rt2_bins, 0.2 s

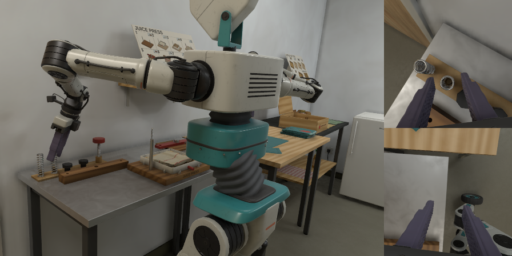R 235 -419 237, 0 0 -100, -100 3 0, 50. L 574 349 79, 25 23 -94, 67 -75 0, 46. Base. Camera -505 806 450, 65 -73 -21, -74 -67 7

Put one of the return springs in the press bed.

0 128 128 128 128 128 128 156 128 128 128 128 128 128 243 128 128 128
